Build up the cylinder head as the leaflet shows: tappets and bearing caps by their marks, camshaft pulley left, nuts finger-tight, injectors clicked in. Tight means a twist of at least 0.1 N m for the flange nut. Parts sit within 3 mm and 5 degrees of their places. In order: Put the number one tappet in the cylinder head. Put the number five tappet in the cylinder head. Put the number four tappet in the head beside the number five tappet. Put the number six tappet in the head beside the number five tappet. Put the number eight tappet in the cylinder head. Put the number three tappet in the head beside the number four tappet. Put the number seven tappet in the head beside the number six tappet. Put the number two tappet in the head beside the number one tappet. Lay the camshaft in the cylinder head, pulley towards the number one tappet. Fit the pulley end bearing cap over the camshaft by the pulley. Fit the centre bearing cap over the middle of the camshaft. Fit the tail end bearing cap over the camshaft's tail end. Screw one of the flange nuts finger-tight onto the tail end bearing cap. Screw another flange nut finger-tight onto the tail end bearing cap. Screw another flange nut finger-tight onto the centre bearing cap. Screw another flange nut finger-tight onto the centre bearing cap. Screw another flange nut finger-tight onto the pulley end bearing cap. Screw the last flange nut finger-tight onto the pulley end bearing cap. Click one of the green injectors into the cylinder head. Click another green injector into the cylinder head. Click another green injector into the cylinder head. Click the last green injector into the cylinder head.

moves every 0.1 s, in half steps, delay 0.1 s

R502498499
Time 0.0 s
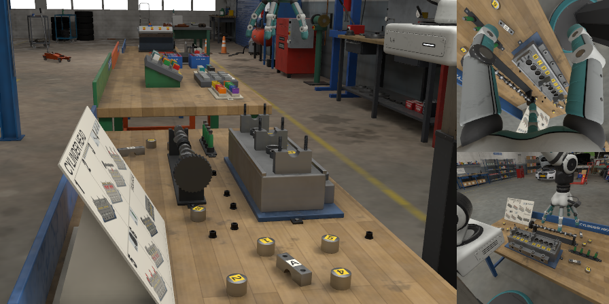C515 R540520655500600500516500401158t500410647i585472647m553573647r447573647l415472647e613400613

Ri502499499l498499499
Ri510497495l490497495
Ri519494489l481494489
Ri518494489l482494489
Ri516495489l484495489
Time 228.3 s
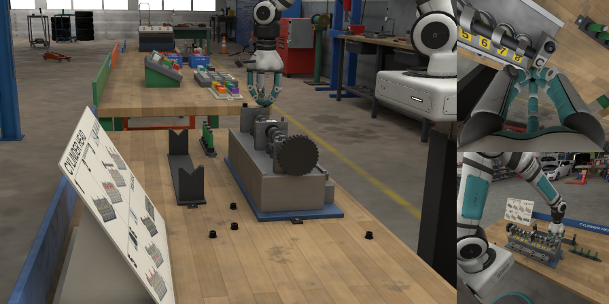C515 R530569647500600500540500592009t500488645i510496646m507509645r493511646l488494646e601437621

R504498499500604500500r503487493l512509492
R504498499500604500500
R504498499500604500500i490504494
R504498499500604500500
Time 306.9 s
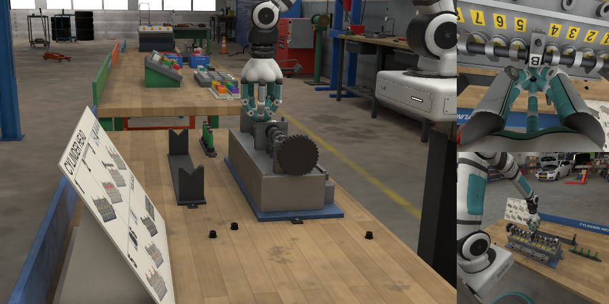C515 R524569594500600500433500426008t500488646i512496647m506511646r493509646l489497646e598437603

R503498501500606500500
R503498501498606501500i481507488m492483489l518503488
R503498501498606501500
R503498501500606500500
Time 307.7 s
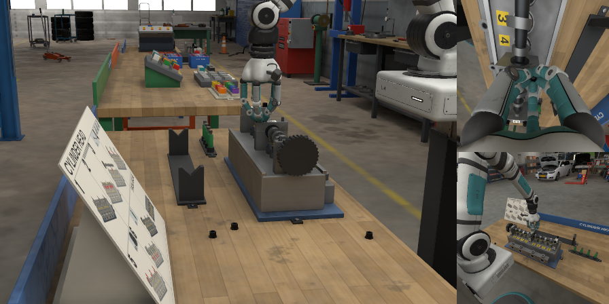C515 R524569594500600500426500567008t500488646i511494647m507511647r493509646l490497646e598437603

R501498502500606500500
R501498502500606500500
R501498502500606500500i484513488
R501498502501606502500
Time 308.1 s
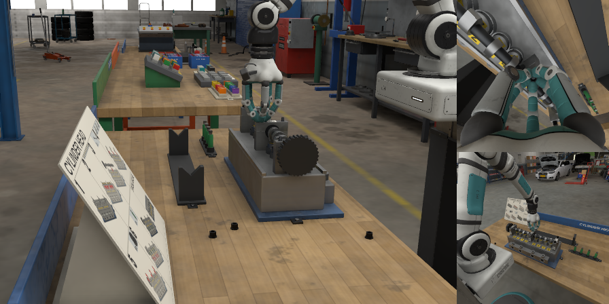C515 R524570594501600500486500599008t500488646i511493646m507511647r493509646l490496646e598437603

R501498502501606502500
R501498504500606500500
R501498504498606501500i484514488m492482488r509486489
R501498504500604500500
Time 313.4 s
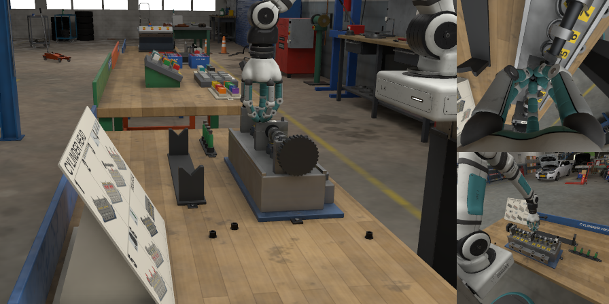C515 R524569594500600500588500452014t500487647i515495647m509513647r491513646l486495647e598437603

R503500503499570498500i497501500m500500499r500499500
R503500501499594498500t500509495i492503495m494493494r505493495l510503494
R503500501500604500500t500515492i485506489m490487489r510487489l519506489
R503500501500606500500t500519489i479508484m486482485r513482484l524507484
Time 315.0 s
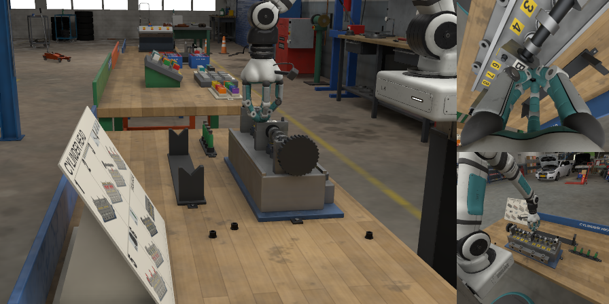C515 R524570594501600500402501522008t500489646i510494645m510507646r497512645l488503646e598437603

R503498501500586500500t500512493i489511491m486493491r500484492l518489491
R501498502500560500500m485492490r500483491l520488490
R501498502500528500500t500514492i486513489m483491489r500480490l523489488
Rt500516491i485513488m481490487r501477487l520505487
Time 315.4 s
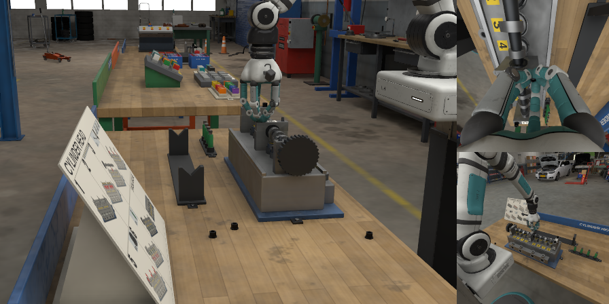C515 R524570594501600500432500574008t500489646i510494645m510507646r498513645l491493646e598437603

Rt500516490m483489487r503475485l519515485
R505498507i487510490m486487488r504476486l519513486
Rt500507496i494505496m492494495r504489494l510506494
Rt500499500i500499500m501500500r500499500l501499500
R505496507i501499500r499500500l501498500
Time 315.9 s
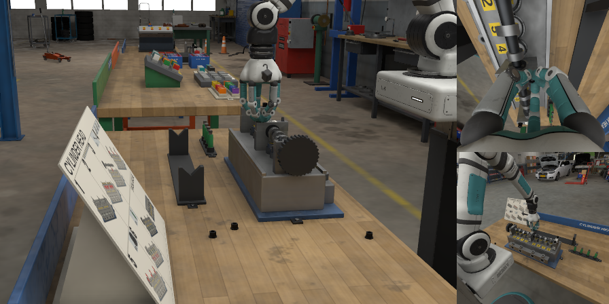C515 R524570593500600500435500576007t500490646i508496644m508507645r496514646l491491646e598437602

R505496507t500499499m500501499l501498499
R504496505t500500499i500501499m499501499r499500499
Rt500499499i500501498m499502499r498501499l501500498
R501496504t500496500i504500499m501505500r496504500l497500499
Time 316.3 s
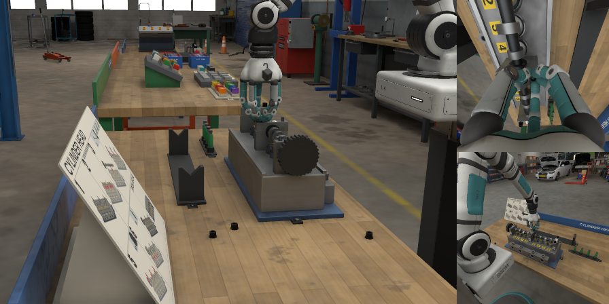C515 R524569594500600500435500576013t500487647i511494645m511509646r496515646l487489647e598437603

R501496504t500495500i507500500m501507500r493504501l496502500
Rt500495500i509499501m501508500r494502501l496502500
Ri506500502m500504501r496499501l497504500
R503498501i502500502m500501501l498503500
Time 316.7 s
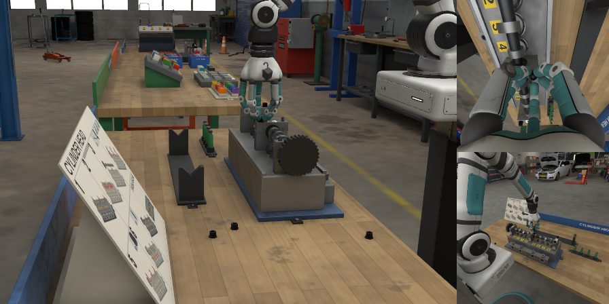C515 R524569594500600500435500576023t500482647i517494645m512515646r490518646l484490647e598437603

Ri499500501r500498500l498503500
hold
R501498502r500499500
Rt500502500i498501500m499498500r501498500l502501500
R501502502498498501500t500505500i496502500m497496500r503496500l505502500
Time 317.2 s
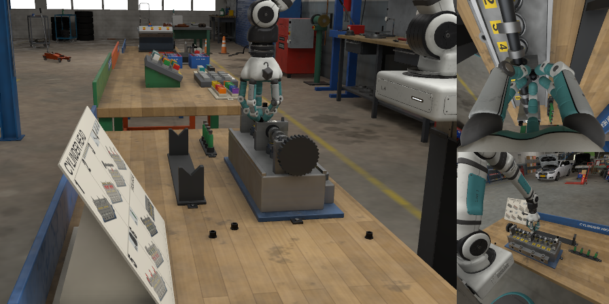C515 R524569594500600500435500576023t500481647i519494646m512516647r489516647l481494647e599437603

R503506501498496501500i496502500m497496500r503496500
R503504501500500500500t500505500i495502500m497496500r503495500l506502500
R503500501501506502500t500505500i495501500m497496500r503495500l506502500
R501500502501524502500t500505500i495501500m497495500r503495500l505502500
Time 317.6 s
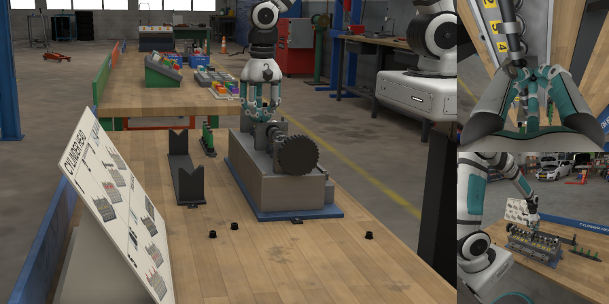C515 R524569594500600500434500575013t500486647i514496647m509512647r491512647l487496647e598437603

R503500501500544500500t500501499i498500499m499498499r502498499l502501499
R501502502499570498500t500507495i489504493m493491493r507491493l511503493
R501502502500590500500t500514491i481507486m487484486r512483486l520505486
R503500501500600500500t500518489i477510483m484481483r513478482l524505483
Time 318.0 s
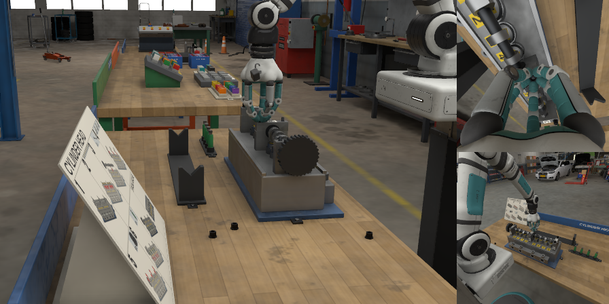C515 R524569594500600500468500595011t500487647i512494647m508510646r494512647l488498647e598437603

R503500501498602501500m485484485r511476482l524503484
R503500501498602501500i479510485m484486486r508474482l524500484
R503498501500600500500t500516490i482512486r503477486l525495484
R503498501500590500500i483514486m482489487r501476487l525491485
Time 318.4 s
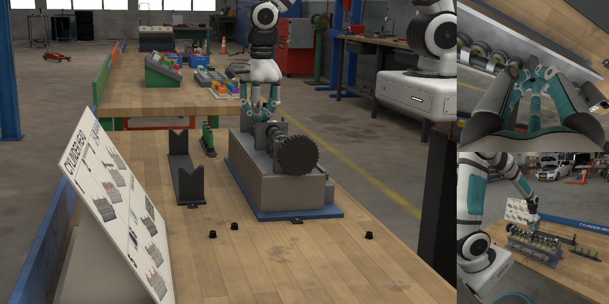C515 R524570594500600500541500591008t500488646i509492645m510505645r501512645l489504645e598437603

R503498501500574500500i484516486m480491487r498475487l526488485
R503498503500542500500i484517486m478492487r496474487l526487485
R503498503500516500500t501516490i486518487r494472486l526494484
hold
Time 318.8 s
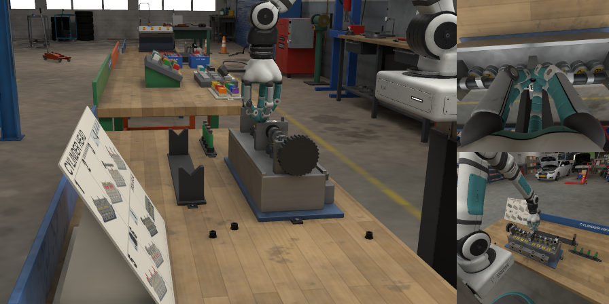C515 R524570594500600500575500567009t500488646i508492645m512504645r503513644l489498646e598437603

Rt501517489i487519487m477494487l526495483
Rt501512493i490514492m483495492r499480490l520498489
R503496503t500504498i497504498m495499498r500495498l506499497
Rt500499500i500499500m501500500r500501500l500499500
R503494503i501500500m500501500r499501500l499500500
Rt500499500m500501500l500499500
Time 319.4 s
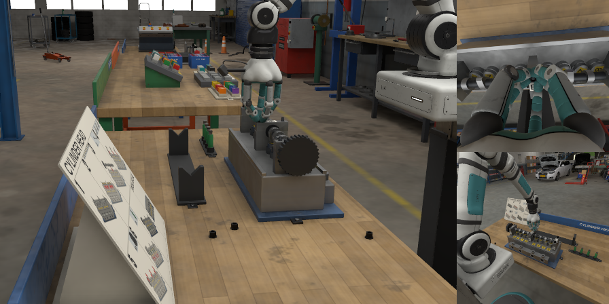C515 R524570594500600500576500565012t500486647i510491646m513505645r503514645l487498647e598437603

R503496503t500500499i500501499r498500500l500499499
R503496501t500498499i502500499m501503499r497502500l498499499
R503496501t500496499i504501499m500506500r493504500l494497499
R501496502i505502500m500506501r491502501
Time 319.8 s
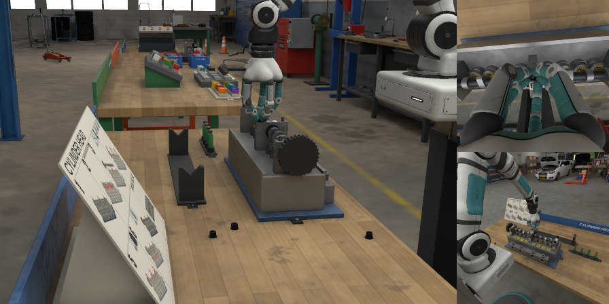C515 R524569594500600500576500565015t500484647i512491646m514506645r501515645l486497646e599437603

Rm498507502r491501502l496498501
Ri504502501m498505501r493499502
R503498501
Rr497500500
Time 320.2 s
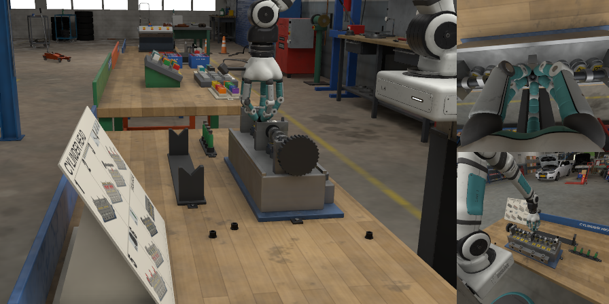C515 R524569594500600500576500565021t500481646i517493646m512514646r491516646l481494647e599437603

Rm500501500
Rt500499501m500501500
R500486500500496500500t500495500i504499500m502504500r497503500l497499499
R501466497500490500500t500492500i507498500m504507500r495506500l493497499
R496460476500474500500t500492500i508497500m505507500r495506500l493497500
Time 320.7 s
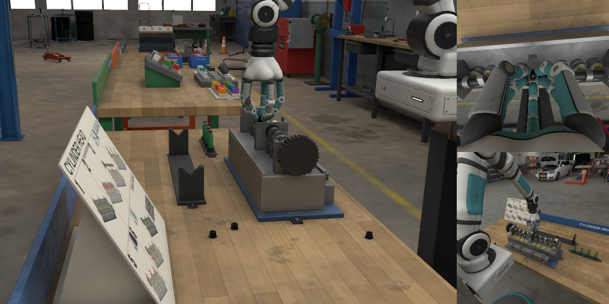C515 R524568594500600500576500565023t500480647i518494646m512515646r489516646l481494647e599437603

R489468447500456500500
R482488421500438500500
R480508409500422500500
R482520409500412500500l499500500
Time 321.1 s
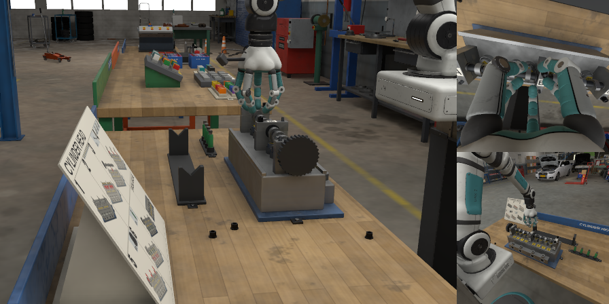C515 R522562584500600500552500586040t500472647i526491646m516523646r484522646l474491646e600436600

R483522413498410501500
R483522419498410501500
R485520423498410501500
R483520425498410501500
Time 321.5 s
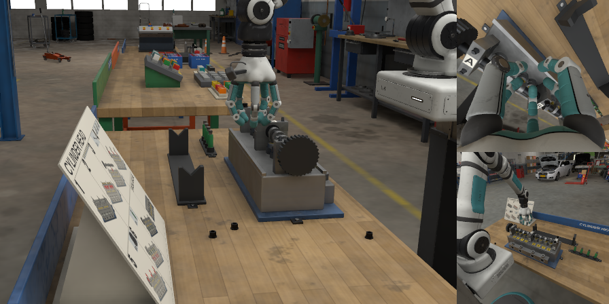C515 R517567564500600501488499599041t500472647i527491646m517523646r484523646l473491646e593441591

R484520427498410501500
R484522427498410501500
R484524427500410500500
R484530427500408500500
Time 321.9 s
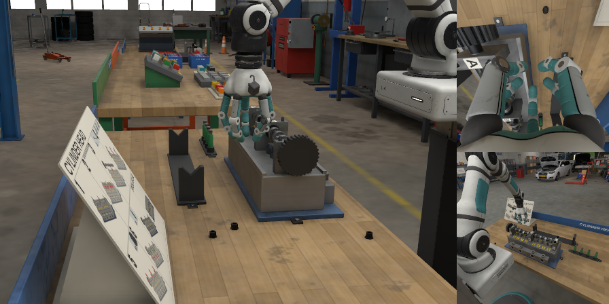C515 R514571547500600500429500570041t500472647i527491646m517523646r484523646l473491646e587447583

R486538426498408501500
R485550429498410501500
R485562431498410501500
R488574443498416501500
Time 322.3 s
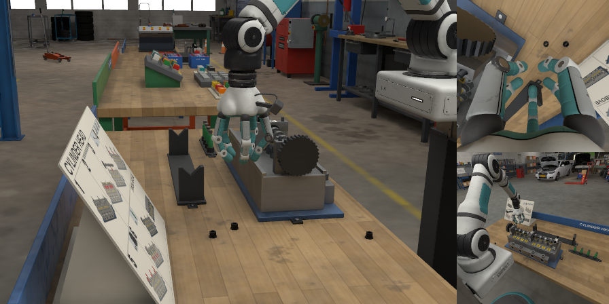C515 R510579533500600500402500518041t500472647i527491646m517523646r484523646l473491646e580457573

R491582458498428501500
R496574478498448501500
R499554492498472501500
R503530501499488503500
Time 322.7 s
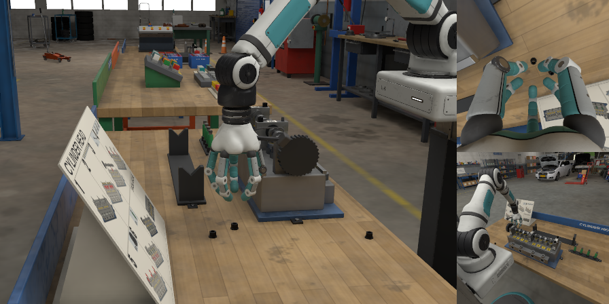C515 R508597521501600500409501458041t500472647i527491646m517523646r484523646l473491646e574470565

hold
R501500504500500500500
hold
R501498502
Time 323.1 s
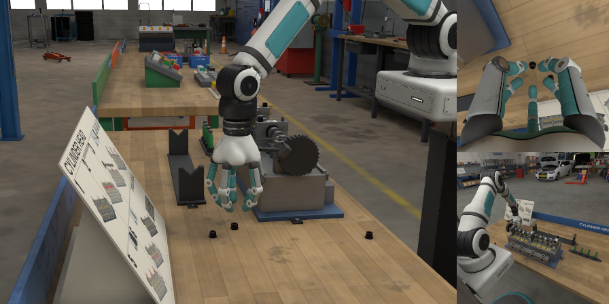C515 R508601521500600500412500453041t500472647i527491646m517523646r484523646l473491646e573472564

hold
hold
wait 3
R501512502t500503500i498501500m498498500r502498500l503501500
R501528502t500505500i496502500m497496500r503497500l504501500
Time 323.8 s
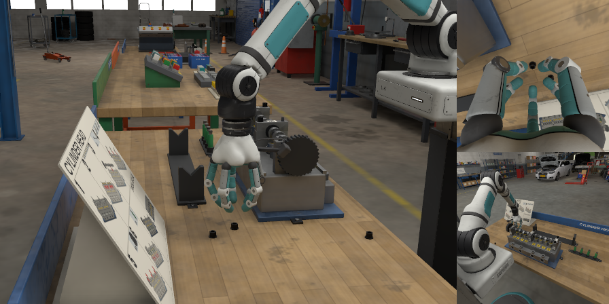C515 R508601521500600500412500453041t500472647i527491646m517523646r484523646l473491646e573473564

R501534502t500505500l504501500
R501530504t500505500i496501500m497496500r502496500l505501500
R501526504t500505500i496501500m497496500r502496500l505502500
R501524504t500505500i496501500m497496500r502496500l505502500
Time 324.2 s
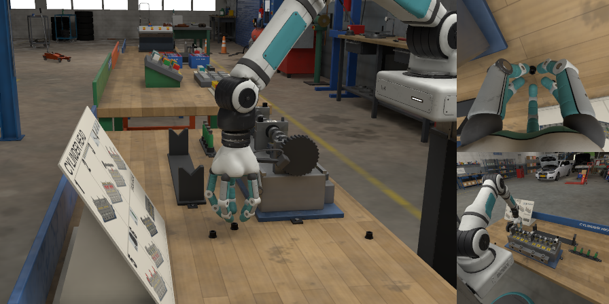C515 R507608521500600500412500453031t500477647i523493646m514519646r486520646l477493647e571477563

R501520502t500505500i496501500m497496500r503496500l505502500
R501514502t500505500i496501500m497496500r503496500l505502500
Rt500505500i496502500m497496500r503496500l505502500
Rt500505500i496502500m497496500r503496500l505502500
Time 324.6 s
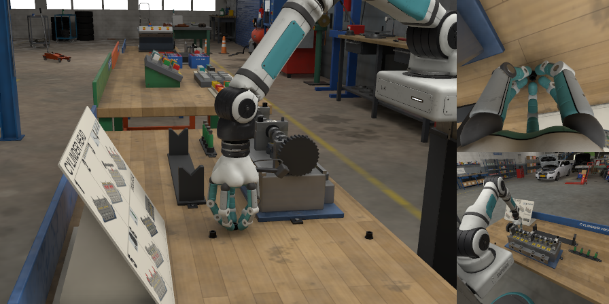C515 R507613521500600500412500453020t500483647i519494646m511515647r489515647l483495647e569480562

Rt500505500i496502500m497496500r503496500l505502500
R501498502i495501500m497495500r503496500l505501500
Rt500500499i495501500m500499499r500500499l501500499
Rt500502499i497501500m498498499r501498499l503501499
